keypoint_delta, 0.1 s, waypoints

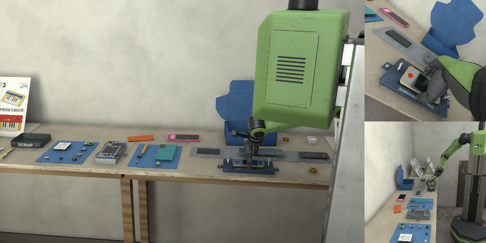R 266 645 1331, 0 100 1, 11 -1 99, 54, tips 15 12 124, 24 81 125, 6 81 125, -10 42 56. Base. Camera 675, 0 34 94, 100 0 0

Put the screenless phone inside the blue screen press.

R500500500502500514498500486t500499500i500499500m500499500r500500500 B500500500
